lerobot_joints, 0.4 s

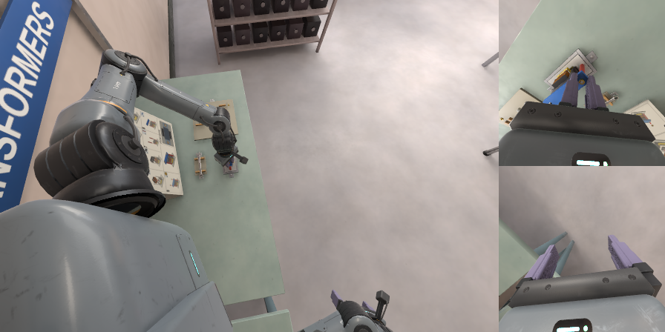R joints -4 -6 5 106 59 -94 72, 398 -280 142, 18 15 -97, 68 -73 1, 94. L joints 12 73 -57 110 -52 -30 -140, 261 394 98, 0 0 -100, -94 -35 0, 18. Torso joints 616. Base. Head 62 69. Camera 186 49 923, 17 32 -93, 88 -47 0
{"right_j1.pos": -4.2, "right_j2.pos": -6.4, "right_j3.pos": 4.7, "right_j4.pos": 106.1, "right_j5.pos": 59.4, "right_j6.pos": -93.8, "right_j7.pos": 72.1, "right_grip.pos": 100, "left_j1.pos": 12.2, "left_j2.pos": 72.8, "left_j3.pos": -57.0, "left_j4.pos": 109.8, "left_j5.pos": -52.3, "left_j6.pos": -30.1, "left_j7.pos": -139.5, "left_grip.pos": 19, "t1.pos": 615.8, "forward.pos": 0.0, "left.pos": 0.0, "turn_left.pos": 0.0, "pan.pos": 62.1, "tilt.pos": 68.7}

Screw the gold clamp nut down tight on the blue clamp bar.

{"right_j1.pos": -4.2, "right_j2.pos": -6.4, "right_j3.pos": 4.7, "right_j4.pos": 106.1, "right_j5.pos": 59.4, "right_j6.pos": -93.8, "right_j7.pos": 72.1, "right_grip.pos": 100, "left_j1.pos": 8.5, "left_j2.pos": 72.0, "left_j3.pos": -52.1, "left_j4.pos": 109.6, "left_j5.pos": -53.7, "left_j6.pos": -30.5, "left_j7.pos": -90.9, "left_grip.pos": 19, "t1.pos": 615.8, "forward.pos": -0.1, "left.pos": -0.1, "turn_left.pos": 0.0, "pan.pos": 62.0, "tilt.pos": 68.7}
